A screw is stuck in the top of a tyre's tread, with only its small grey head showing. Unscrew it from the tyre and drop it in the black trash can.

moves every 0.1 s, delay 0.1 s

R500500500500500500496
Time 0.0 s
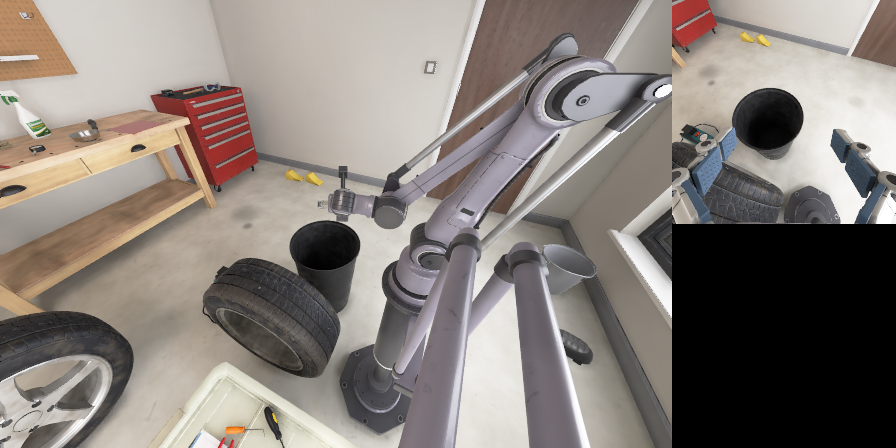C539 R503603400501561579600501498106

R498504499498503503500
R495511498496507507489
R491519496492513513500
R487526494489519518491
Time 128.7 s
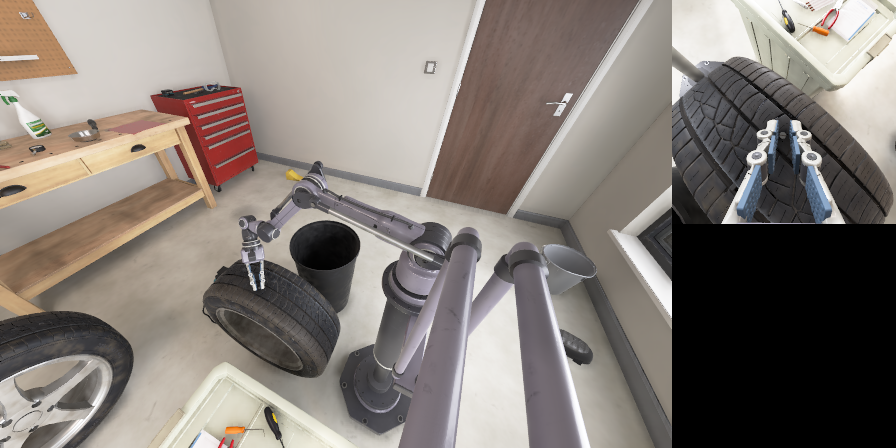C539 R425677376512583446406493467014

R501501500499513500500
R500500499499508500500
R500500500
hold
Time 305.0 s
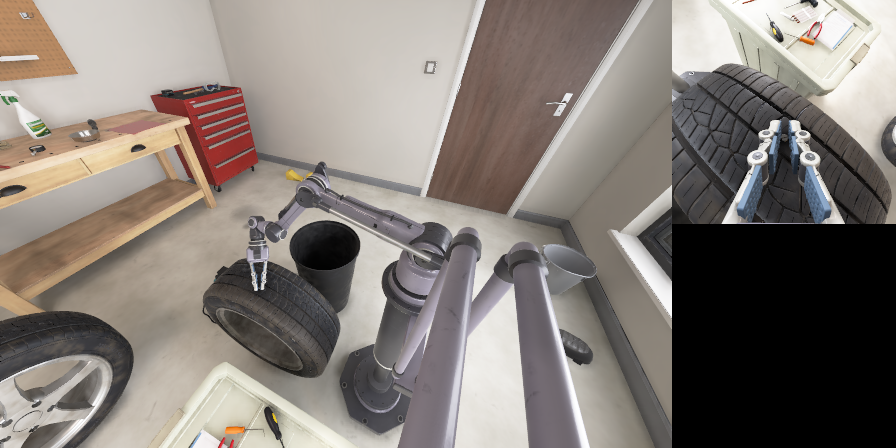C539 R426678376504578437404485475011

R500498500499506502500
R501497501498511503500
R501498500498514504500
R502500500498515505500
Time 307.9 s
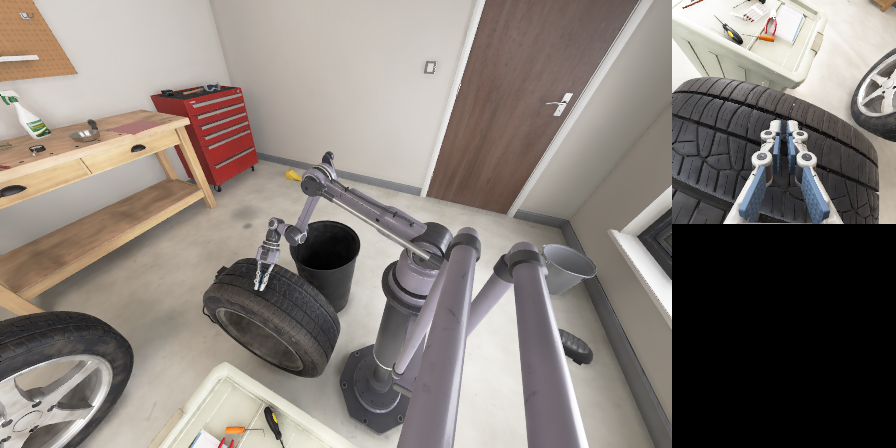C539 R427678376475572436404474509006

hold
hold
R499511501
hold
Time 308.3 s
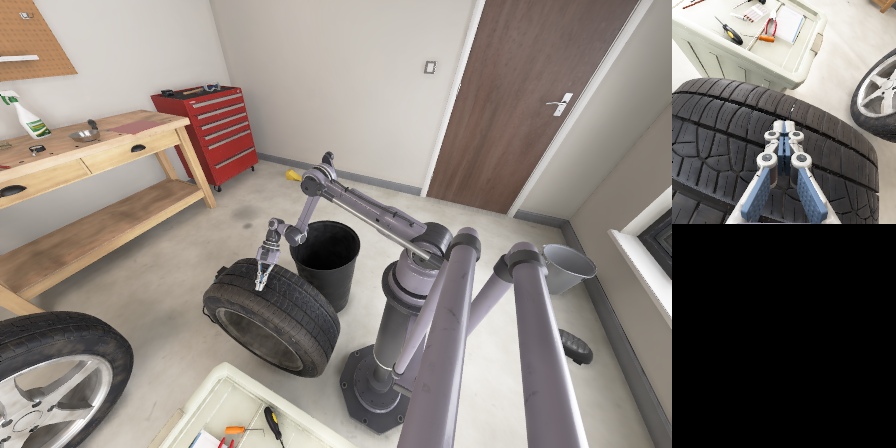C539 R427678375475572436404474508000

hold
R499507500
R500503500503501499510
R500501501502501500507
R500500501501499500500
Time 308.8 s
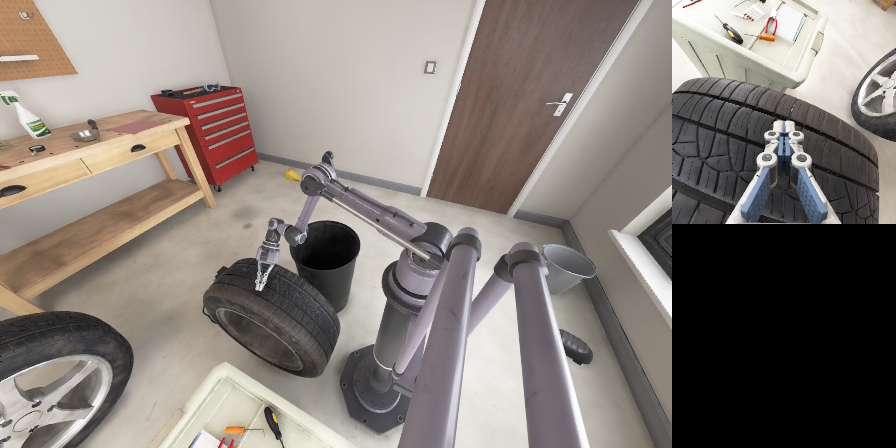C539 R427678375475573436404474508000

R499499501501495498500
R499498501501491496497
R499498501501489495500
R498499501502489495500
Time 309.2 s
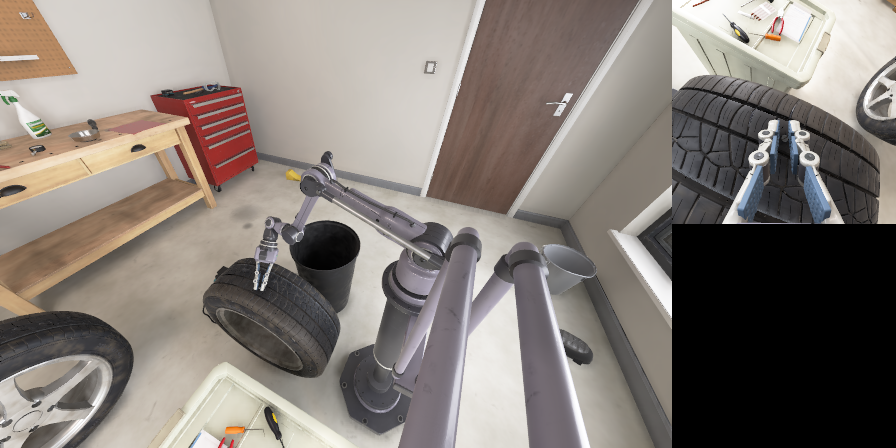C539 R427678376479574436403476503011

R498500501502489496500
R499501500501490496500
R499502500501494498500
R499502500
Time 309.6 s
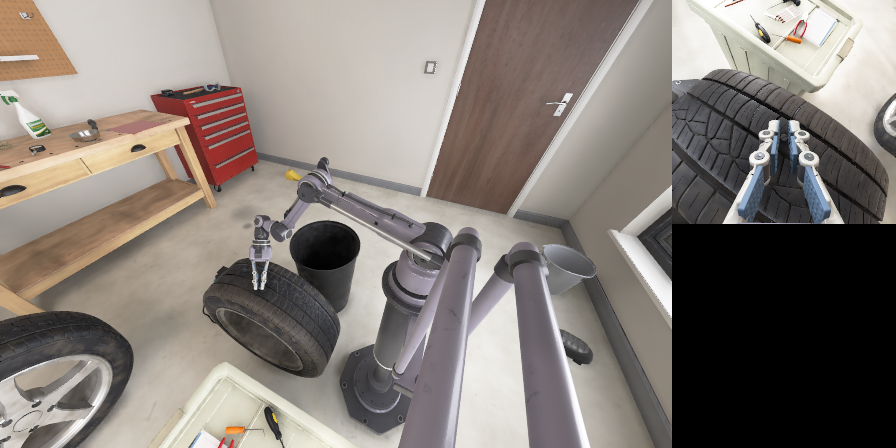C539 R426677376497577436403484485010

R500502500500500500500
R500502500
hold
hold
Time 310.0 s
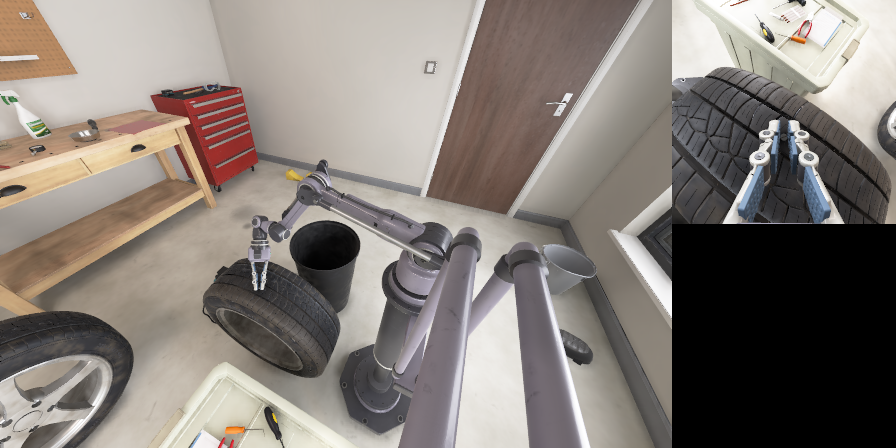C539 R426678376499577436403484483010

R500502501
hold
R499504501
R499506501
R499508501
R500510501
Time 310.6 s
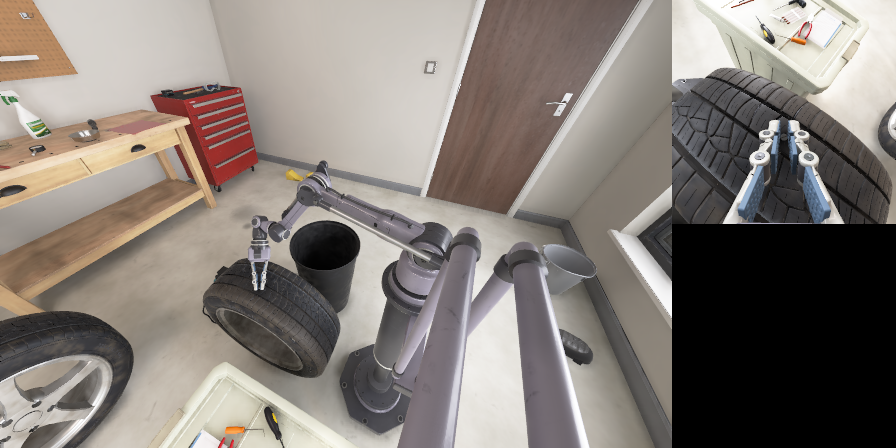C539 R426678376499576435403484482009

hold
R499511500
hold
R499511500502501501490
hold
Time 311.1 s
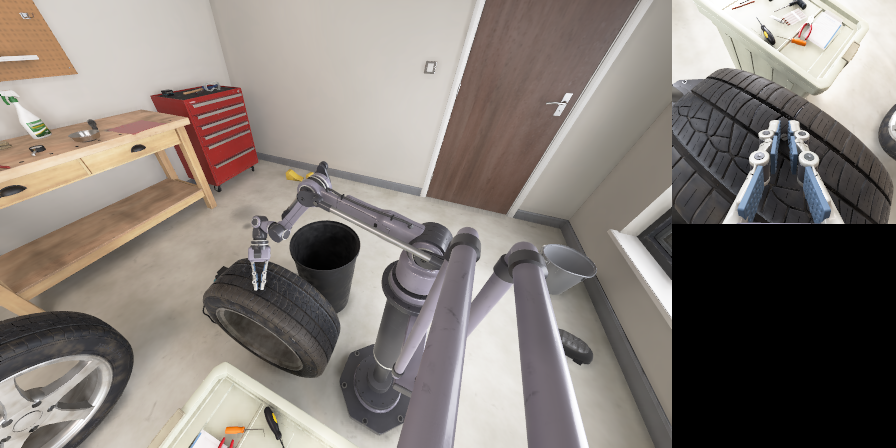C539 R426678376500576435403484482010

hold
hold
hold
hold
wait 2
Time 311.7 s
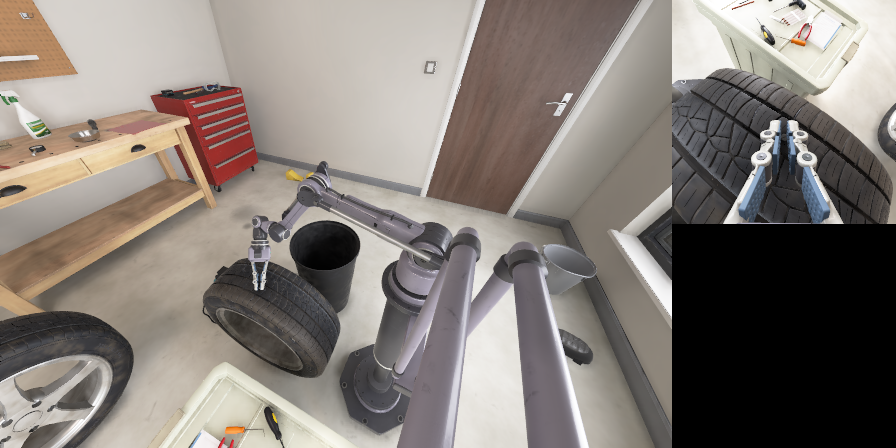C539 R426678376499576435403484483007

R499511501503499500500
R500510501503497500500
R500510501504496501500
R500510501504495501500
R500510501504495500500
